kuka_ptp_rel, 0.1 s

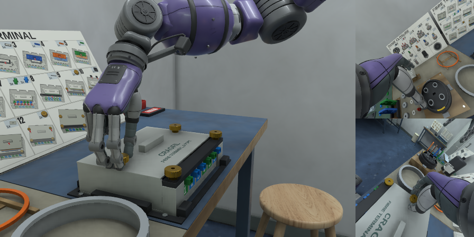R joints 61 22 -66 83 77 -63 -49, 424 34 72, 0 -1 -100, -9 100 -1, 27, tips 15 26 124, 24 68 125, 6 67 125, -10 40 65. L joints 64 91 -57 125 61 -55 43, 412 353 255, 0 0 -100, -100 0 0, 96, tips 15 12 123, 21 -106 124, 4 -106 125, -13 -107 122. Torso joints 512. Base. Camera 156 400 245, 41 -88 -25, -91 -42 -1

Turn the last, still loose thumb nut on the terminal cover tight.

R: PTP_REL {A1 2.09, A2 -3.23, A3 -0.81, A4 -6.06, A5 2.91, A6 -5.67, A7 -11.10}
R: GRIP(16.5)
